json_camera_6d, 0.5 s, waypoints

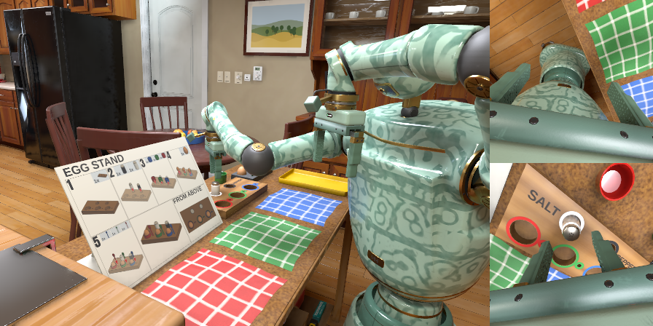R -106 34 1161, -1 96 28, -37 -26 89, 56. L 195 1 709, -4 96 28, -37 -27 89, 110. Base. Camera 1252, 4 -96 -28
{"right": {"position": [-0.106, 0.034, 1.161], "rotation": [-0.930, 0.089, -0.356, -0.366, -0.263, 0.892], "gripper": 0.056}, "left": {"position": [0.195, 0.001, 0.709], "rotation": [-0.929, 0.067, -0.365, -0.369, -0.271, 0.889], "gripper": 0.110}, "base": [0.000, 0.000, 0.000]}

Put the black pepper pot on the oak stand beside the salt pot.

{"right": {"position": [-0.166, -0.133, 1.214], "rotation": [-0.840, 0.032, -0.542, -0.398, -0.716, 0.573], "gripper": 0.056}, "left": {"position": [0.195, 0.001, 0.709], "rotation": [-0.929, 0.066, -0.365, -0.369, -0.271, 0.889], "gripper": 0.110}, "base": [0.000, 0.000, 0.000]}
